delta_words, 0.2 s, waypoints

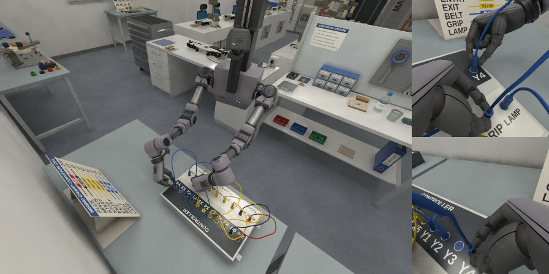R -119 857 541, 68 72 -9, -31 18 -93, 0, tips 14 36 124, 21 57 125, 5 45 64, -12 43 57, -28 40 52. L 1 856 578, -19 74 65, 87 -19 46, 1, tips 14 -34 124, 21 -56 125, 5 -45 63, -12 -43 56, -28 -40 51. Base. Camera 936, 4 68 73, 100 -6 0

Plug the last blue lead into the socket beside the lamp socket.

R right 2 down 4 away 2 tipaway 0t502514495i499487495m500500500r500500500l500500499 L right 1 down 5 away 2 tipaway 0 close 1t503483494i498515494m500500500r500500501l500500500 B500500500
